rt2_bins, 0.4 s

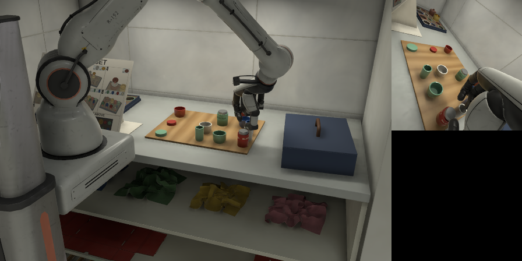R 535 -319 85, 3 2 -100, 76 65 4, 28, tips 23 32 155, 24 101 157, 9 62 105, -14 57 94, -30 55 84. Base. Camera -620 -632 580, 84 36 -40, 39 -92 0

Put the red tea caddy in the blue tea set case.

0 128 126 119 128 128 128 202 128 128 128 128 128 128 128 128 128 128 128 128 128 128 128 128 128 128
